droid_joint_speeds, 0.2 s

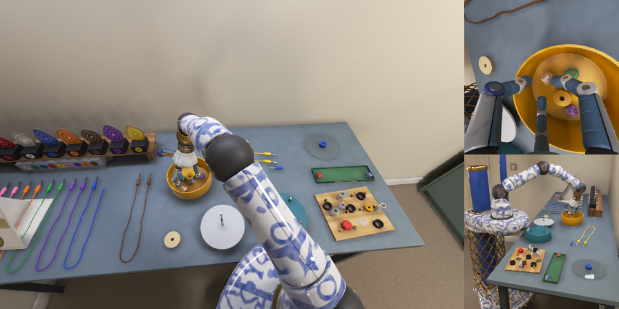R joints -58 58 -11 66 32 71 48, 325 491 69, -39 8 -92, 90 -17 -40, 38, tips 0 -27 147, 23 13 146, -24 14 147. Torso joints 585. Base. Head 19 52. Camera 11 175 753, 58 20 -79, 32 -95 0

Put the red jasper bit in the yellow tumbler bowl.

[-0.03, -0.36, -0.09, 0.23, -0.12, 0.07, 0.10, 0.73, 0.000, 0.000, 0.000, 0.000, 0.000, 0.000, 0.000, 0.000, 0.000, 0.000, 0.000, 0.000, 0.00, 0.00, 0.00]
